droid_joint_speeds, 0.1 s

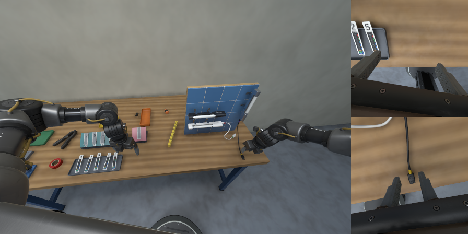R joints 80 44 -116 80 -44 -7 -66, 580 -379 74, 21 6 -98, 22 -98 -1, 36. L joints 79 49 -103 110 -72 -14 150, 442 329 131, 0 0 -100, 0 -100 0, 110. Torso joints 916. Base. Camera 132 12 764, 70 9 -71, 13 -99 0

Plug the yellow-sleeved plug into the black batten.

[-0.05, -0.43, -0.09, -0.70, -0.43, 0.57, -0.06, 0.68, 0.00, 0.00, 0.00, -0.02, 0.01, 0.01, -0.02, 0.00, 0.000, 0.000, 0.000, 0.00]
